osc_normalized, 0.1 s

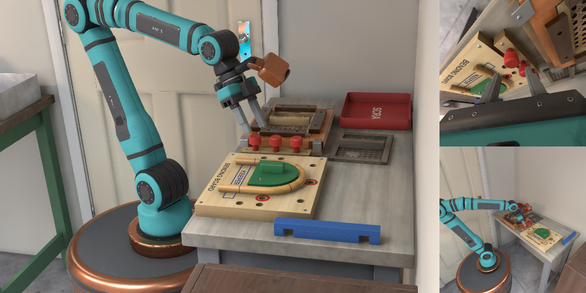R 447 -94 69, 46 -13 -88, 27 96 0, 48. Camera 1065 -1375 608, -46 80 -38, 88 47 -7

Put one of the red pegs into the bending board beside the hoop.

[0.001, 0.001, -0.035, -0.004, 0.001, -0.004, 0.13]
